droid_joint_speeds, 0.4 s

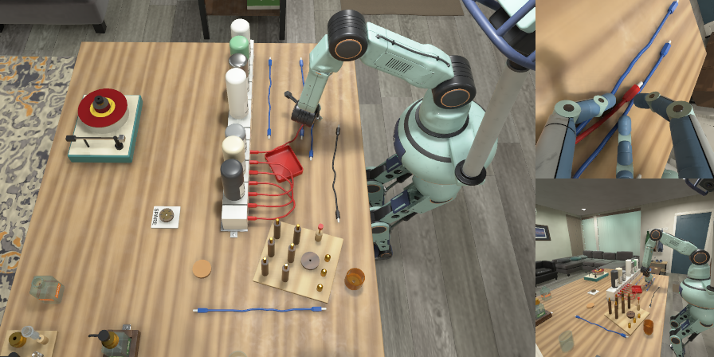R joints 1 49 115 110 -45 48, 368 -171 27, -13 -66 -74, -92 -19 33, 27, tips 0 -22 147, 18 11 146, -19 11 147. Torso joints 285. Base. Camera 505 965 1469, 1 -50 -87, -100 -1 0

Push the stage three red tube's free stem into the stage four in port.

[0.00, 0.03, -0.01, -0.01, 0.00, 0.02, 0.80, 0.000, 0.000, 0.000, 0.000, 0.000, 0.000, 0.000, 0.000, 0.000, 0.000, 0.000, 0.000, 0.000]
